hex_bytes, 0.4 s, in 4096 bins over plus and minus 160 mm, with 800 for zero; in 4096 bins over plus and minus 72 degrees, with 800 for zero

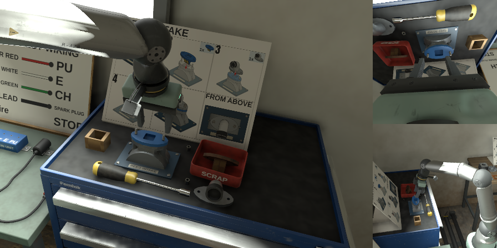R -29 400 568, 6 96 29, -97 0 23, 54. Camera 522, 6 57 82, 99 -11 0

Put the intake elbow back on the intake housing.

AA747870F8066D67FB82E
